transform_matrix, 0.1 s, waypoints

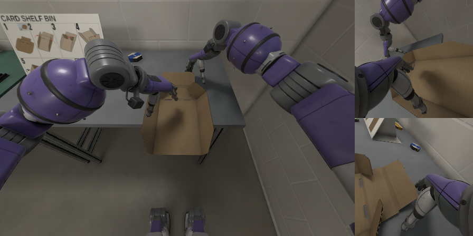R 672 -87 912, -16 2 -99, 79 61 -12, 96, tips 15 -12 123, 21 105 124, 4 107 125, -12 107 122. L 450 53 952, 7 4 -100, -65 76 -1, 96, tips 15 12 123, 21 -106 124, 4 -106 125, -12 -107 122. Base. Head 0 55. Camera 167 0 1275, 57 0 -82, 0 -100 0
right matrix: -0.595 0.787 -0.164 0.672 0.795 0.606 0.022 -0.087 0.117 -0.117 -0.986 0.912; gripper: 0.096; thumb: 0.015 -0.012 0.123; index: 0.021 0.105 0.124; middle: 0.004 0.107 0.125; ring: -0.012 0.107 0.122
left matrix: -0.753 -0.655 0.069 0.450 -0.654 0.756 0.043 0.053 -0.080 -0.013 -0.997 0.952; gripper: 0.096; thumb: 0.015 0.012 0.123; index: 0.021 -0.106 0.124; middle: 0.004 -0.106 0.125; ring: -0.012 -0.107 0.122
base: 0.000 0.000 0.000
head: 0.000 0.959

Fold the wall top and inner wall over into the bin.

right matrix: -0.604 0.778 -0.172 0.671 0.788 0.615 0.017 -0.087 0.119 -0.126 -0.985 0.912; thumb: 0.016 -0.012 0.123; middle: 0.004 0.107 0.126; ring: -0.013 0.107 0.122
left matrix: -0.838 -0.536 0.104 0.448 -0.531 0.844 0.073 0.073 -0.127 0.006 -0.992 0.951; thumb: 0.015 0.013 0.123; ring: -0.013 -0.107 0.122
head: 0.001 0.952
